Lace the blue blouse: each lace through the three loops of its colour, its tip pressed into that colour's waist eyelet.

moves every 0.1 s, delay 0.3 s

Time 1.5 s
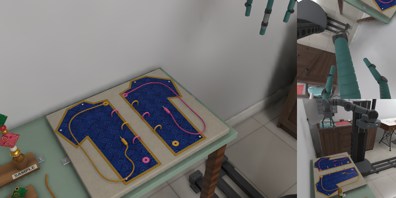C542 R593617471501600502401501487128e605556413

hold
B500498503
B500494509
B500488519
B500482529
B499476538
B498469546
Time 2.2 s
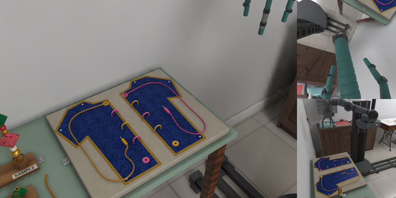C542 R591617471501600502401501485128e603556413

B497464553
B495459560
B493455567
B490451572
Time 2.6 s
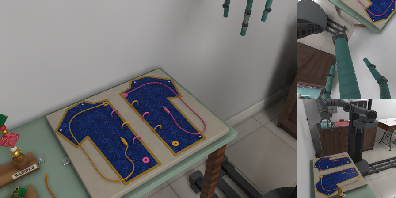C542 R570617470501600502404501471128e590556415

B486449575
B482447579
B479447580
B476448581
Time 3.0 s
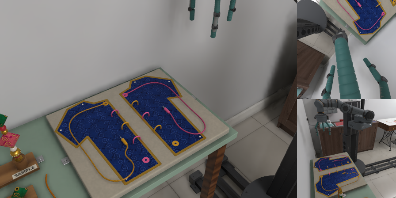C542 R545617468500600502411501454128e577556417

B473449581
B471453579
B469457576
B468462572
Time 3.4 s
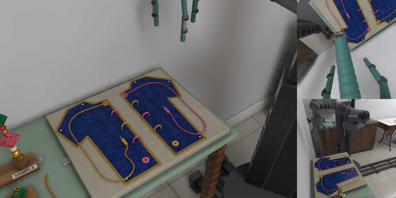C542 R514618461500600502427501432128e557556421

B469466567
B471471561
B473476555
B477481546
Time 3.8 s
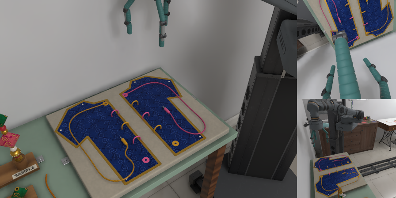C542 R497617453499600502444501417128e547556423

B481486538
B485490529
B490493520
B495496511
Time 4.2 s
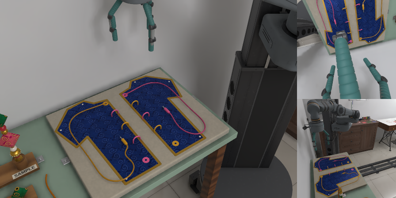C542 R488618447499600502456501410128e543556424

hold
hold
hold
hold
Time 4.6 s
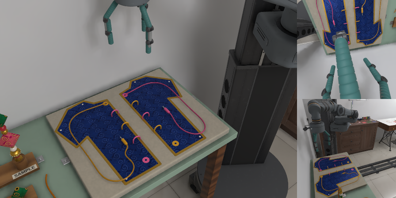C542 R487618444499600502460501408128e542556424

hold
R500500498500495500460
R500500496500488500460
R499501494499478499460
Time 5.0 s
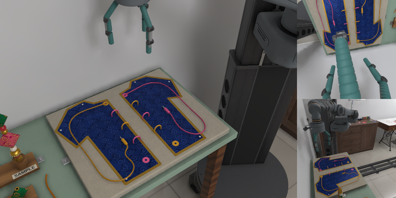C542 R487618444499600502460501408128e542556424

R498501491499470499460
R498502490499466499460
R499502489499464499460
R499501489499463500460
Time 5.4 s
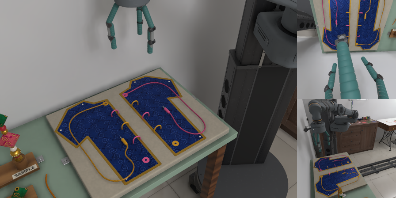C542 R487618442500600501483501401109e542554423

R499501490499464500460
R499501489498464500460
R498501489498463500462
R498501490499463500500e499498495
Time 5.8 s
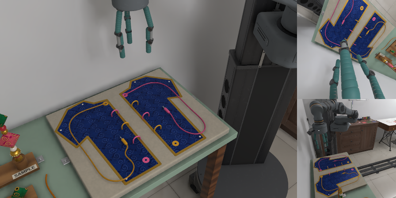C542 R486618438500600500537500407072e541551421

R499502489499463500500
R499502489498463500500
R499502489498464500500
R498501489498464500500
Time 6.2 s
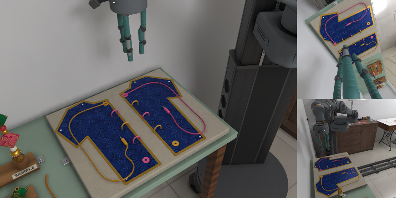C542 R485619432502600498584498446032e541549419

R498501489497463501500
R498501489497463501500
R499501490498463501500
R499501490498464501500
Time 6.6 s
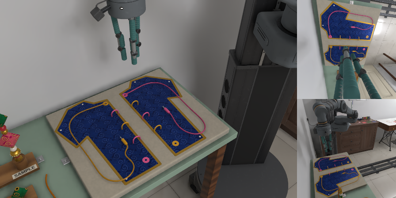C542 R485620428503600497600497492030e540547417

R499502489497464501500e498500496
R499502489497463501500
R498502489497463502500
R498501490497463502500
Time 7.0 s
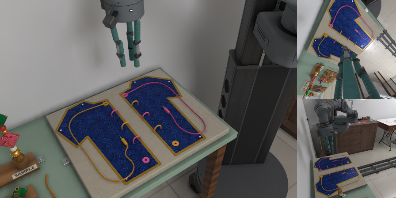C542 R484620423504600495589499545030e539545415

R499501489497463502500
R499501489497464502500
R499502489497464502500
R498502490497463502500
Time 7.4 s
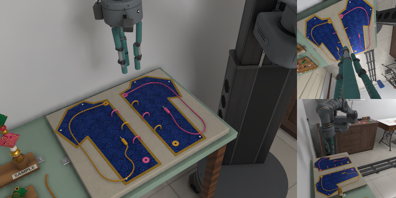C542 R483621418505600493545504589030e538544413

R498501489496463502500e496500497
R499501489496463502500e496501497
R499502489496464502500
R498502489497464503500
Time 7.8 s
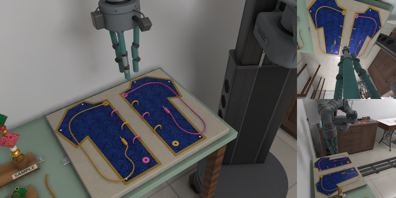C542 R483622413506599492491509599030e536543412

R498501490496463503500
R499501489496463503500
R499502490496464503500
R499502489496464503500
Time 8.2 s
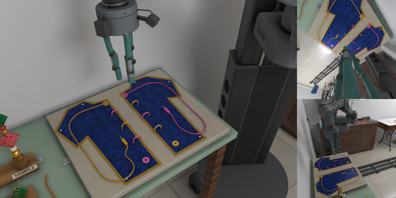C542 R482623409507599491446512583030e535542410

R498501489496464504500
R498501489495463504500
R499501489495463504500e496502497
R499502490496464504500
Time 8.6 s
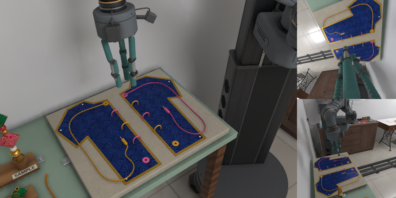C542 R482623404508599489410512542030e534541409

R499502489496464504500
R498501489495464504500
R498501489495464504500
R498502490495463505500
